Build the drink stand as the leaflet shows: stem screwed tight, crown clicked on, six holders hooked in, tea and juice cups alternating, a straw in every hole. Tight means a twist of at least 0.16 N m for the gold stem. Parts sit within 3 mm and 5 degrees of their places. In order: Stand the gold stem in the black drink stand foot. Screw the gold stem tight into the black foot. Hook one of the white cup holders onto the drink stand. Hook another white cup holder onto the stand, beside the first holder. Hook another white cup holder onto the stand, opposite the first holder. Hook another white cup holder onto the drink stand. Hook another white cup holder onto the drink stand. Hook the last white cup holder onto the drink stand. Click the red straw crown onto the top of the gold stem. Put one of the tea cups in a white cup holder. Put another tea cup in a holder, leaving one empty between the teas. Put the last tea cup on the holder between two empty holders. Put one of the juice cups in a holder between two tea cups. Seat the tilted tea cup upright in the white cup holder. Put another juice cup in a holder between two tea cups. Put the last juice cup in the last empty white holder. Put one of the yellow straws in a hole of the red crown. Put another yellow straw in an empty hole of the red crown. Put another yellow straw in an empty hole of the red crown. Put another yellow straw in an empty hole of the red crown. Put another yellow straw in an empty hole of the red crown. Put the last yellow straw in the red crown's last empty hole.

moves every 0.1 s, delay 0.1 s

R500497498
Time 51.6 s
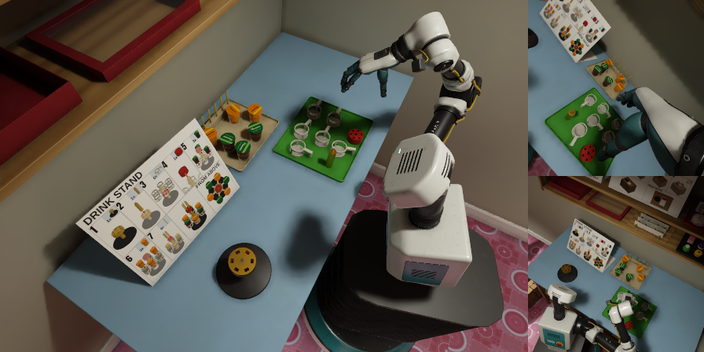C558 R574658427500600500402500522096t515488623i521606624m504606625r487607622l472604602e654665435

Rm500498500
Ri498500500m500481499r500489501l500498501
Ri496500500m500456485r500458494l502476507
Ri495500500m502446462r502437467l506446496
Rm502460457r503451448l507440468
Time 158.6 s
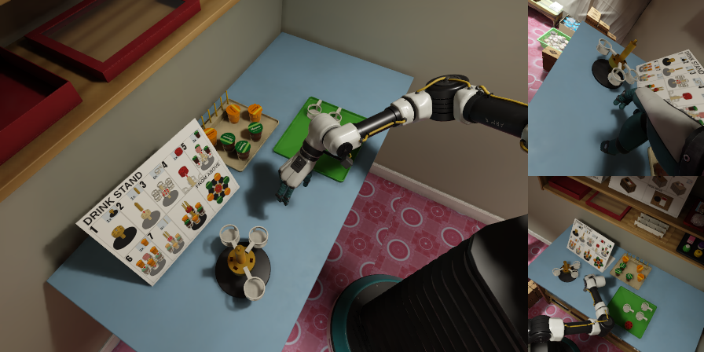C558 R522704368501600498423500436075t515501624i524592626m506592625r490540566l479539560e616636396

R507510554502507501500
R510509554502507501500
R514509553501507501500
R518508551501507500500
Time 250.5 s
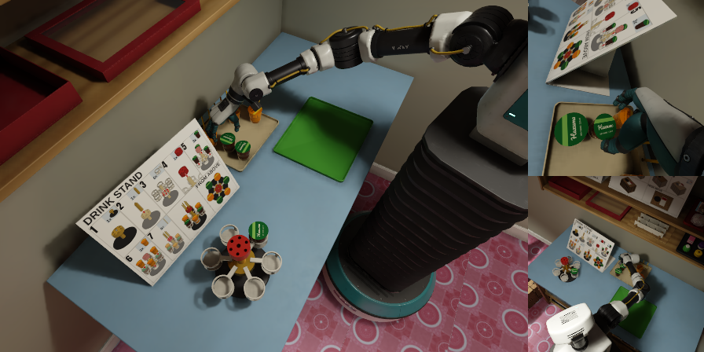C558 R464711430500600499411500454072t515503625i524590626m506590626r490540566l478539559e561637449

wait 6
R502498498
hold
hold
hold
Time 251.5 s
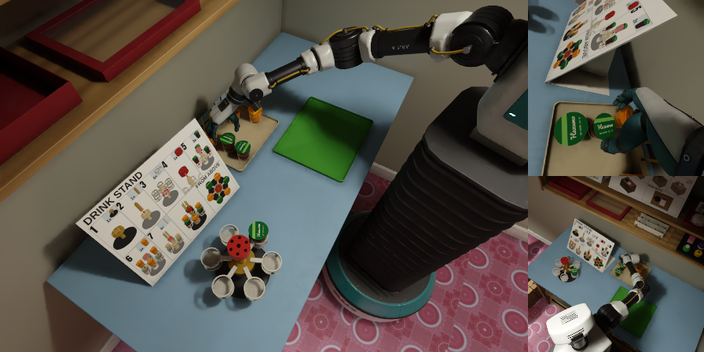C558 R464711430500600499411500454072t515503625i524590626m506590626r490540566l478539559e561637449

R503506498t500504500i500496500m500495500
R505514498501500501500
R505518498t500504500i500496500m500495500
R503516499t500504500i500496500m500495500
R502512499t500504500i500496500m500495500
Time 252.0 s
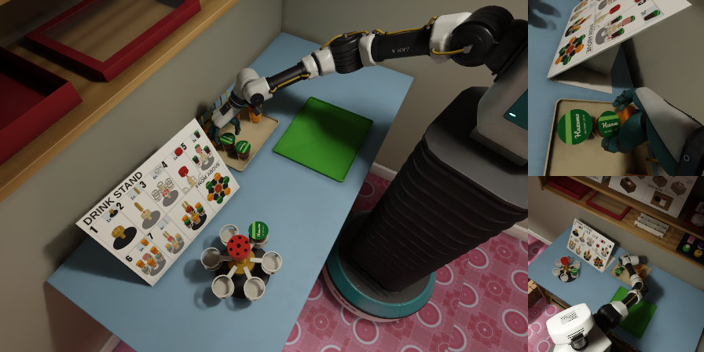C558 R465716430500600500411500454064t515507625i524586626m506586626r490540566l478539559e562641447

R502509499t500504500i500496500m500494500
R501504499t500504500i500495500m500494500
Rt500504500i500495500m500494500
Rt500504500i500495500m500494500
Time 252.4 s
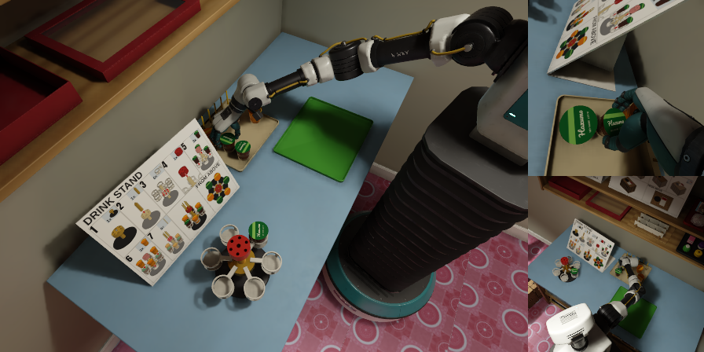C558 R465720429500600500411500454053t515511625i524581626m506578626r490540566l478539559e561644443

Rt500499500i500495500m500494500
R502497500i500494500m500499499
Ri500494500
Ri500494500
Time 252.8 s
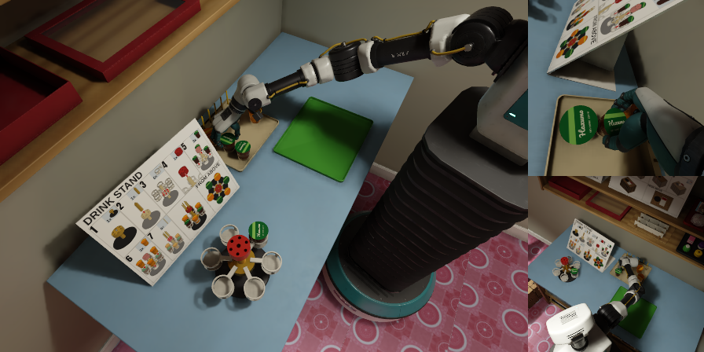C558 R465721429499600500411500454048t515511625i524574626m506574626r490540566l478539559e561644443

Rt500505500i500498500m500497500
Rt500511499i499497499m500495499r500501499l501500499
Rt501517498i499495498m500493498r500500497l501500497
Ri499493498m500493498
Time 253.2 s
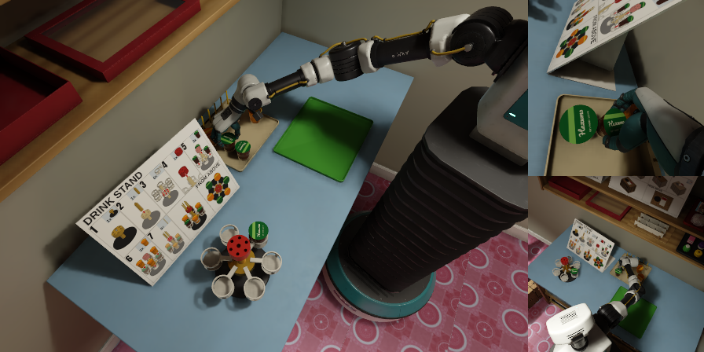C558 R465721430499600500411500454046t515512624i524572626m506573625r490540565l479539559e562644443

Rt501516498i499491498m500491498r500500497l501500497
Rr500500497
Rl500500498
Rr500500497l500500498
hold
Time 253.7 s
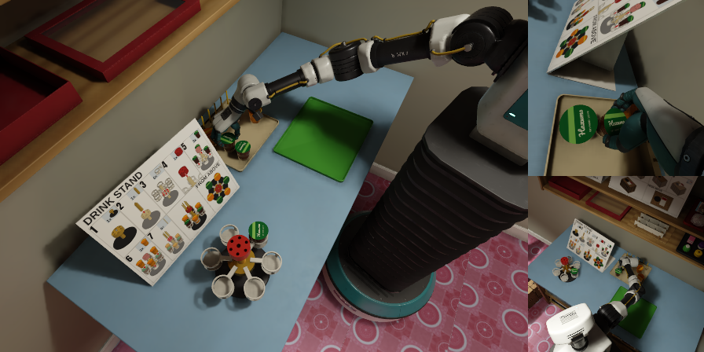C558 R465721430499600500411500454045t516512624i524572625m506573625r490540560l479539554e562644443

R502495499r500501497l500501498
R502486499
R502474499
R503461497r500501499l500501499
R507454492
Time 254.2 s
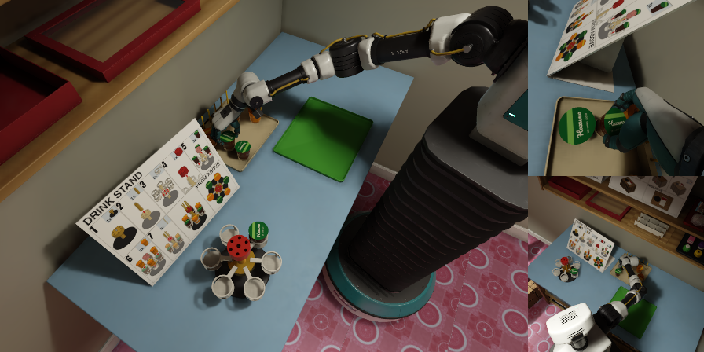C558 R465716429499600500411499454045t516512624i524572625m506573625r490541557l478540552e562641446

R515457479500498499500
R525467466499496499500r499501499l500501499
R532481455498494498500
R536491452498494498500
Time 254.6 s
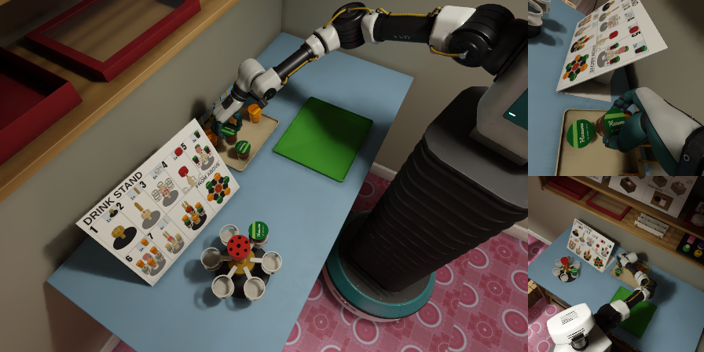C558 R469701423499600500412500452045t516512624i524572625m506573625r490542557l478541551e562623459

R536495451498494498500
R537496451498493499500
R536495451498493499500
R536495452498494499500
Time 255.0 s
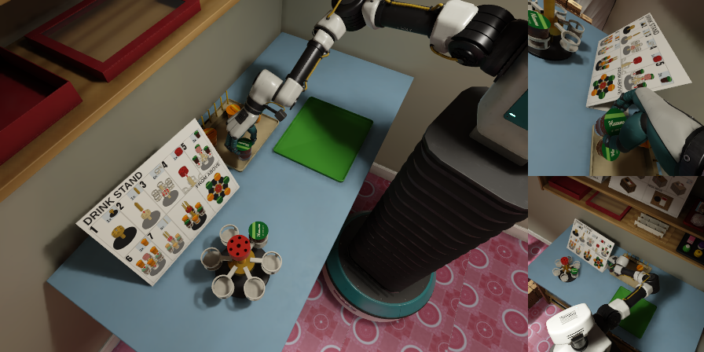C558 R483699403501600498417500444045t516512624i524572625m506573625r490542556l478542551e560613460

R535494452498494499500
R534495452499494499500
R532494450499495499500
R529493448500497499500
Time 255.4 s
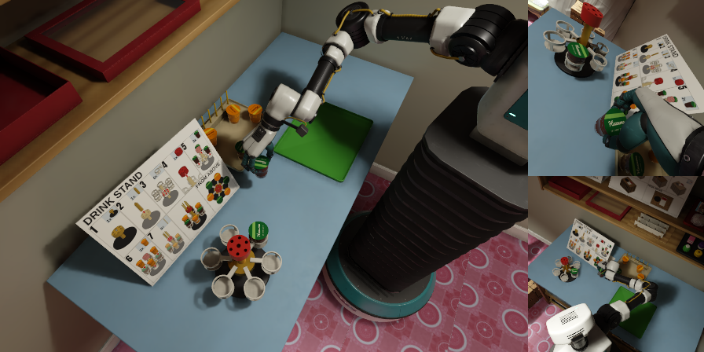C558 R497698384503600496422500437045t516512624i524572625m506573625r490542556l478542551e567631459

R526491447
R524490445501500501500
R520489445502501502500
R516489445502503502500
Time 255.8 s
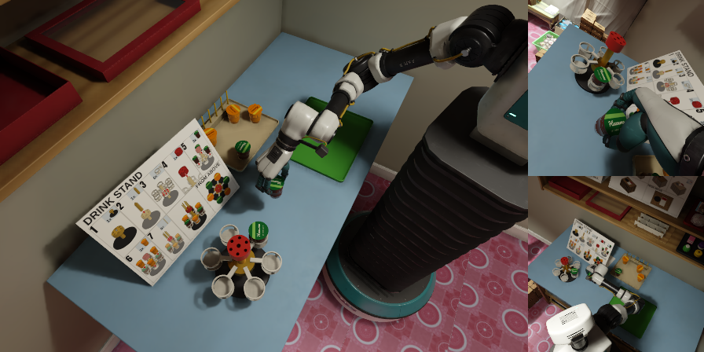C558 R507695364503600497424500435045t516512624i524572625m506573625r490542556l478542551e578660440

R512487444503504502500
R509487443503505502500
R504488442503504502500
R498490442
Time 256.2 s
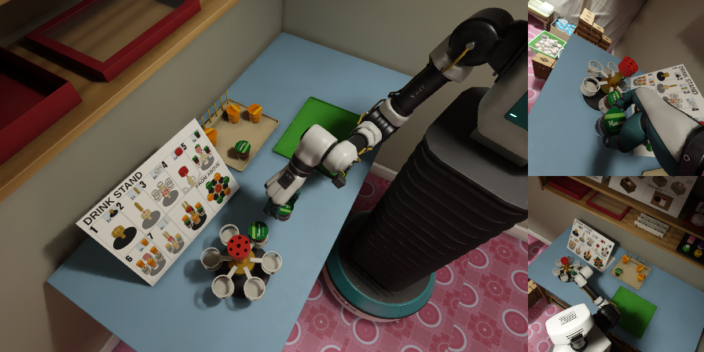C558 R512690342500600500421500439045t516512624i524572625m506573625r490542556l478542551e588675402

R490491443502499501500
R483494445501497501500
R476497449500494500500
R471500452499492500500
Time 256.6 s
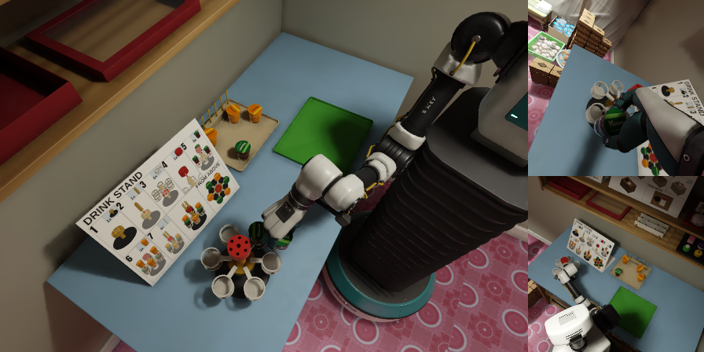C558 R508687319499600503421501439045t516512624i524572625m506573625r490542556l478542551e588671374

R468501456498491499500
R470502460498491499500
R475505468498493500500
R483509477498495500500
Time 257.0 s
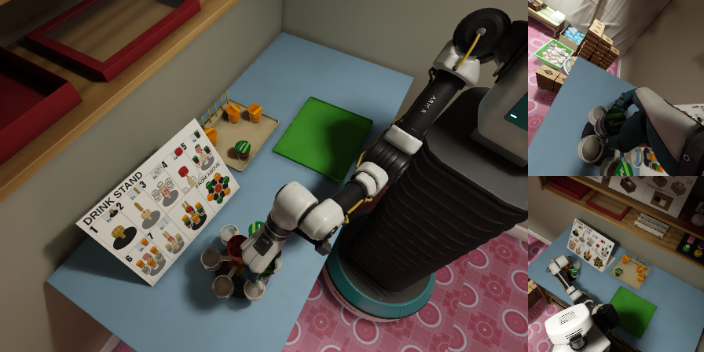C558 R496688301501600502429502430045t516512624i524572625m506573625r490542556l478542551e576658361

R491511488
R497509496
R501506501499500501500
hold
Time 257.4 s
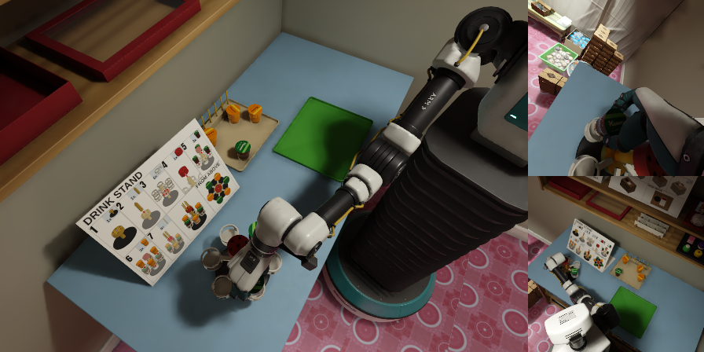C558 R491693294501600501432501427045t516512624i524572625m506573625r490542556l478542551e571652357

R501499501
hold
hold
hold
hold
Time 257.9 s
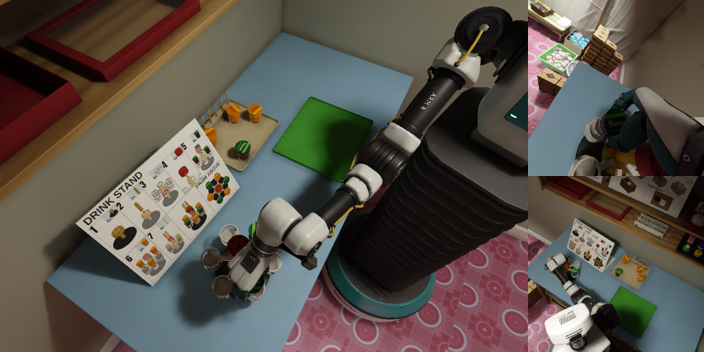C558 R491694294500600500432500427045t516512624i524572625m506573625r490542556l478542551e572653358

hold
hold
R501498501
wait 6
R503501500503500503500
R505505500505500505500
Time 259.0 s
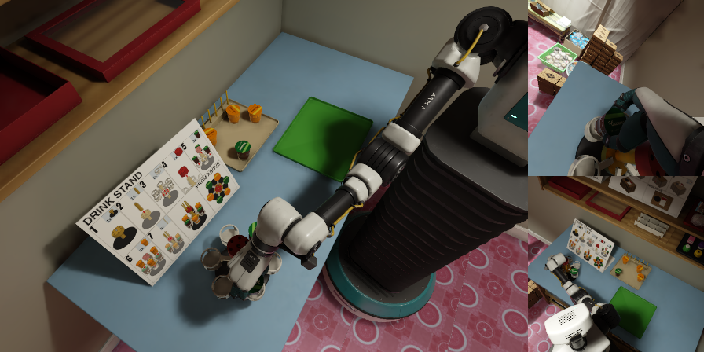C558 R491694295500600500432500427045t516512624i524572625m506573625r490542556l478542551e572653358

R506511498505500505500
R503512498504500503500
R502513499
R501512500501500501500
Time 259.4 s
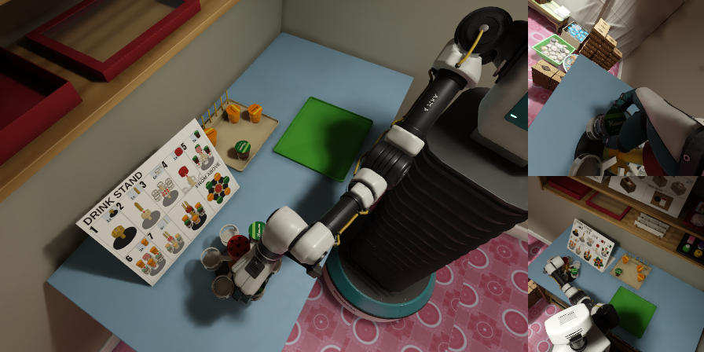C558 R492699294495600507432501427045t516512624i524572625m506573625r490542556l478542551e574653356

R502511500
R502509500
R502506500
R501503500
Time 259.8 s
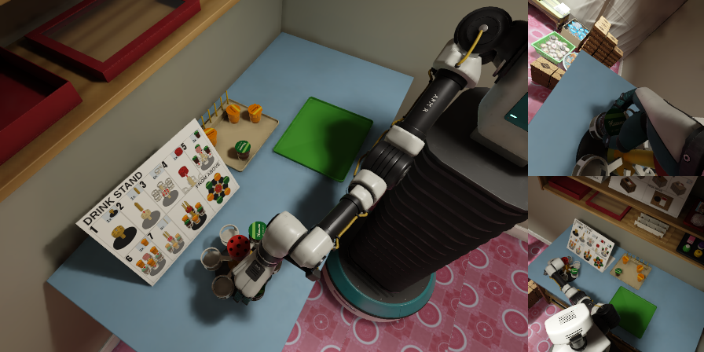C558 R492704294494600507432501427045t516512624i524572625m506573625r490542556l478542551e574653356

R501500500
Rt499516498i499493499m500491497r500501500
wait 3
R501501501t500508500i500497500m500496499
Rt500501500i500501500m500500501
Rt500498500i500502500m500502500
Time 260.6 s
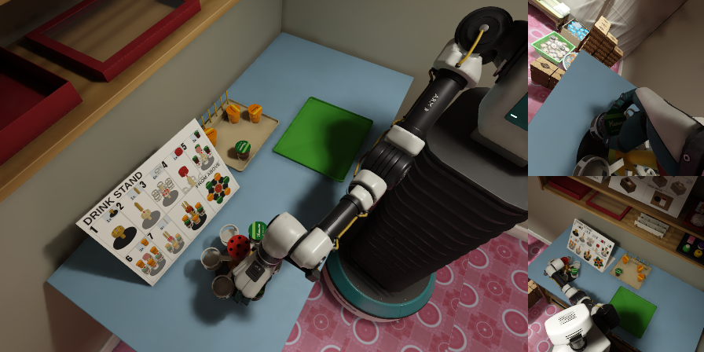C558 R492704294494600507432501427045t515512624i524572625m506572625r490543556l478542551e574653356

R502499500t500496500i500504500m500504500
R502497500t500490500i500514500m500514500r500499502l500499501
R502494500t500490500i500517500m500516500r500500504l501498505
R502486501t500496500i500512500r500499504l500499503
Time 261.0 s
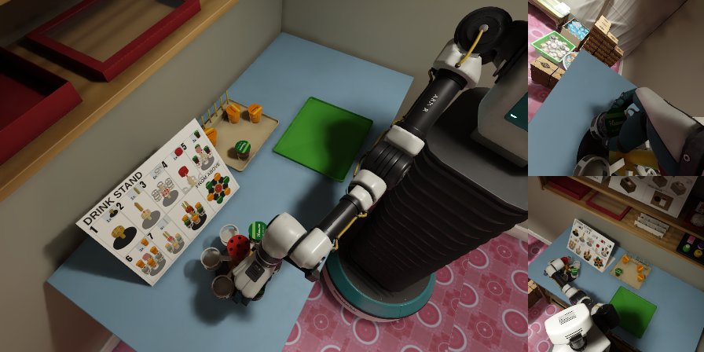C558 R492705294494600507432501427057t515507625i524578626m506579626r490542556l478542551e574653356

R503477502r500498506l501499505
R507468511499499500500t500502500l501499504
R513467523499497500500r500499505
R519468536499495499500r500500502l500500502
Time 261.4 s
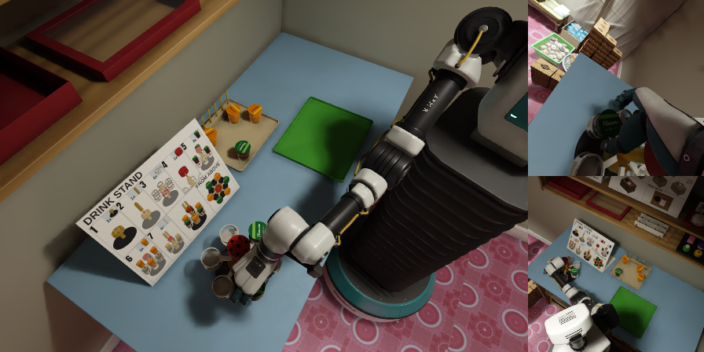C558 R493697296494600506432501427072t515503624i524590626m506590625r490540563l479540557e575655357

R523471543499495499500r500500502l500500501
R523474548500495499500
R522478550500494499500
R517483553500494498500
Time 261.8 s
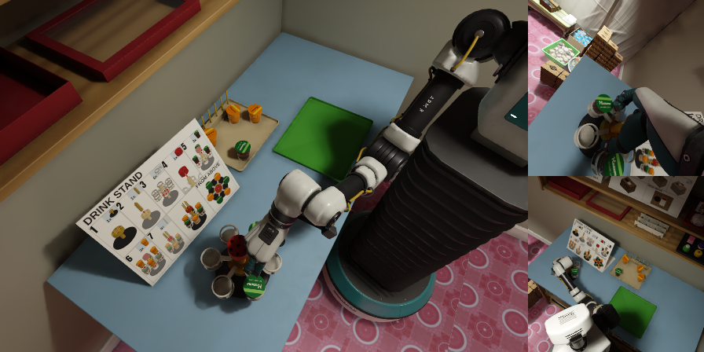C558 R500686311494600504437499422072t515503624i524590626m506591625r490540566l478539559e579665370

R512490556500495498500
R506497558500496498500
R502504558500496499500
R497510556500497499500
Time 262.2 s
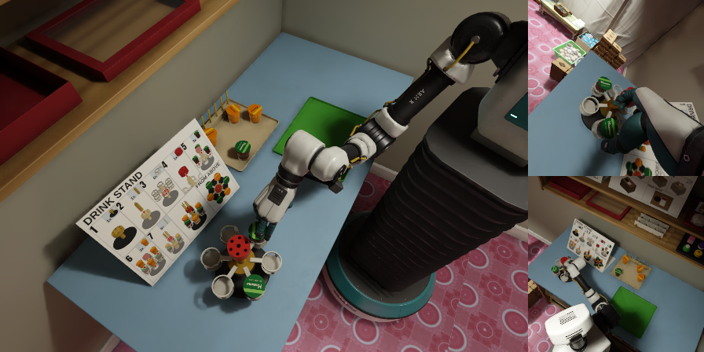C558 R505682333495600503442500418072t515503624i524590626m506591625r490540566l478539559e577670394

R494514555500497499500
R490517553
R488519552499498499500
R487519552499498499500
